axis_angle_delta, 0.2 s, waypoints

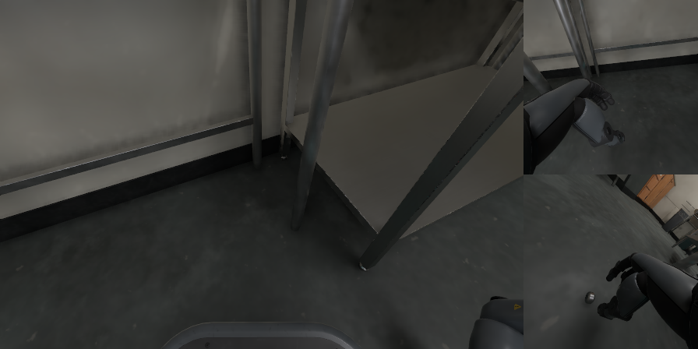R 123 -505 69, -2 -2 -100, -62 -79 3, 30, tips 17 14 124, 26 78 125, 6 44 75, -13 40 67. L -136 602 352, 30 -37 -88, -75 -66 2, 56, tips 16 -10 124, 27 -83 125, 6 -83 124, -13 -40 67. Base. Head 0 49. Camera 128 0 783, 66 0 -75, 0 -100 0

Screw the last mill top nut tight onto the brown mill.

right position: 0.1 -0.1 -0.1; rotation: 0.32 0.95 0.00 1.6; gripper: 2.8; thumb: 0.0 0.2 0.0; index: 0.0 -0.2 0.0; middle: 0.0 0.0 0.0; ring: 0.0 0.0 0.0
left position: 0.0 0.0 0.0; gripper: 5.6; thumb: 0.0 0.1 0.0; index: 0.0 0.0 0.0; middle: 0.0 0.0 0.0; ring: 0.0 0.0 0.0
base: 0.0 0.0 0.0
